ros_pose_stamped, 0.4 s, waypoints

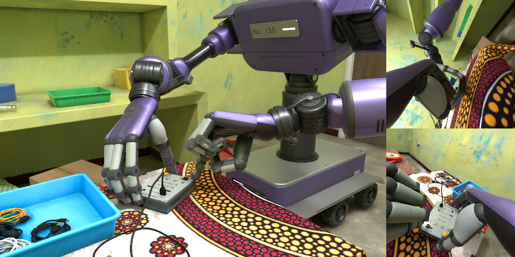R 920 237 36, -14 27 -95, 89 45 0, 144, tips 26 -2 218, 37 169 220, 7 169 219, -22 165 213, -49 167 187. L 823 299 60, 67 -11 -73, -40 78 -48, 0, tips 37 -77 141, 31 -81 217, 10 -76 130, -17 -71 116, -39 -68 105. Camera 1246 933 393, -53 -81 -26, -83 55 -2
right_pose: {position: {x: 0.9199, y: 0.2371, z: 0.0364}, orientation: {x: -0.517, y: -0.842, z: -0.081, w: 0.132}}
right_gripper: {position: 0.1444}
right_thumb: {thumb_x: 0.0264, thumb_y: -0.0016, thumb_z: 0.2185}
right_index: {index_x: 0.0367, index_y: 0.1686, index_z: 0.2195}
right_middle: {middle_x: 0.0070, middle_y: 0.1694, middle_z: 0.2190}
right_ring: {ring_x: -0.0217, ring_y: 0.1648, ring_z: 0.2127}
right_little: {little_x: -0.0485, little_y: 0.1666, little_z: 0.1870}
left_pose: {position: {x: 0.8227, y: 0.2993, z: 0.0598}, orientation: {x: -0.285, y: 0.886, z: -0.165, w: 0.327}}
left_gripper: {position: 0.0000}
left_thumb: {thumb_x: 0.0366, thumb_y: -0.0766, thumb_z: 0.1406}
left_index: {index_x: 0.0307, index_y: -0.0807, index_z: 0.2168}
left_middle: {middle_x: 0.0105, middle_y: -0.0761, middle_z: 0.1302}
left_ring: {ring_x: -0.0174, ring_y: -0.0706, ring_z: 0.1158}
left_little: {little_x: -0.0386, little_y: -0.0676, little_z: 0.1046}

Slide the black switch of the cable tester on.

right_pose: {position: {x: 0.9201, y: 0.2369, z: 0.0367}, orientation: {x: -0.517, y: -0.842, z: -0.081, w: 0.133}}
right_gripper: {position: 0.1295}
right_thumb: {thumb_x: 0.0273, thumb_y: 0.0206, thumb_z: 0.2199}
right_index: {index_x: 0.0361, index_y: 0.1559, index_z: 0.2210}
right_middle: {middle_x: 0.0071, middle_y: 0.1617, middle_z: 0.2192}
right_ring: {ring_x: -0.0217, ring_y: 0.1645, ring_z: 0.2128}
right_little: {little_x: -0.0485, little_y: 0.1670, little_z: 0.1876}
left_pose: {position: {x: 0.8265, y: 0.2925, z: 0.0572}, orientation: {x: -0.285, y: 0.886, z: -0.165, w: 0.327}}
left_thumb: {thumb_x: 0.0366, thumb_y: -0.0772, thumb_z: 0.1406}
left_index: {index_x: 0.0302, index_y: -0.0838, index_z: 0.2182}
left_middle: {middle_x: 0.0105, middle_y: -0.0761, middle_z: 0.1301}
left_ring: {ring_x: -0.0174, ring_y: -0.0706, ring_z: 0.1157}
left_little: {little_x: -0.0385, little_y: -0.0676, little_z: 0.1045}
